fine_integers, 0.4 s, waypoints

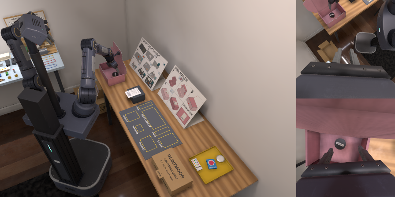R 624 -157 113, 28 -12 -95, -57 -82 -7, 82. L 480 298 394, 1 -53 -85, -100 -1 -1, 26. Base. Camera -867 -876 1485, 66 18 -73, 28 -96 1
62436,-15655,11280,29339,-9301,4815,8217,48044,29816,39409,19124,-19032,5539,2587,0,0,0

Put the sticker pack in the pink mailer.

55446,-23862,20346,29951,-9489,5158,8217,48047,29778,39425,19137,-19042,5542,2587,-3,13,4
